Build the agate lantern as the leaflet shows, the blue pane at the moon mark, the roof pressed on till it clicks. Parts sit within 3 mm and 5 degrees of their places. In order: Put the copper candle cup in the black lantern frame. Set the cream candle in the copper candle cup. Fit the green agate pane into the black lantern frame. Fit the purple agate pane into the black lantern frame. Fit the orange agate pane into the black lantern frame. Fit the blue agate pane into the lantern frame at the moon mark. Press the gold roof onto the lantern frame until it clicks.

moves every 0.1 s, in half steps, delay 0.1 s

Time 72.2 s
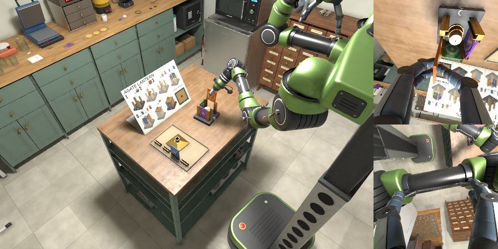C548 R629619487500600500435500576126t500425646i512574647m488574647e598644519 L533745536470587540436513424000t500509644i512494646m488493646e572703442

L496514499497500495500
L494518501496500493500
L493524502494500490500t500476486i500524486
L493534502494500490500
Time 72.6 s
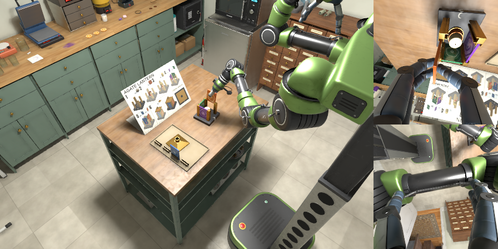C548 R629619487500600500435500576126t500425646i512574647m488574647e598644519 L533748537473588538436513424000t500509644i512494646m488493646e572703443

L496546501496500493500
L498556500
L500562498
L501562496
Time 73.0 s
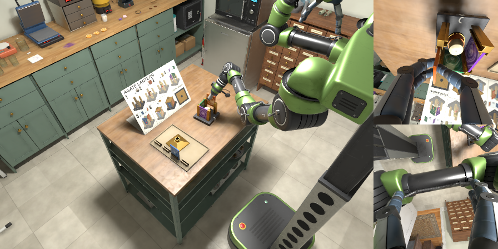C548 R629619487500600500435500576126t500425646i512574647m488574647e598644519 L532757537477590536437514424000t500509644i512494646m488493646e570700445

L501552496500500500500
L501540496
L501524496
L501514496
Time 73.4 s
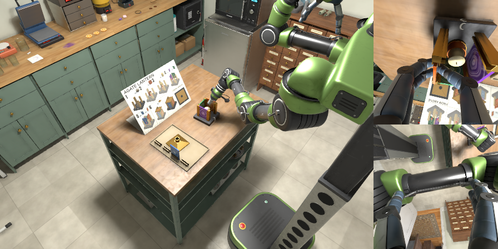C548 R629619487500600500435500576126t500425646i512574647m488574647e598644519 L532766537477591535437514424000t500509644i512494646m488493646e570699446

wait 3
Lt500487494i500513494m500511495
Lt500499500i500501500m500501500
Lt500501500i500499500m500499500
Lt500502500i500497500m500497500
